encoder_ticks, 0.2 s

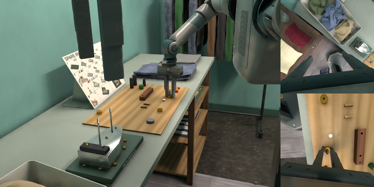R joints 75 90 -114 119 -112 57 -26, 341 -528 23, 0 0 -100, 89 -46 0, 26. L joints 134 75 -105 110 -69 112 -112, 444 479 471, 0 0 -100, 50 -86 0, 128. Torso joints 783. Base. Camera 338 871 565, 11 -93 -35, -99 -10 -4
2898,3067,755,3406,776,2692,1747,26,3578,2896,853,3298,1264,3321,774,128,783,0,0,2048

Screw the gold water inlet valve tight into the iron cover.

2914,3082,776,3427,794,2727,1730,16,3578,2897,853,3298,1264,3322,774,128,783,0,0,2048
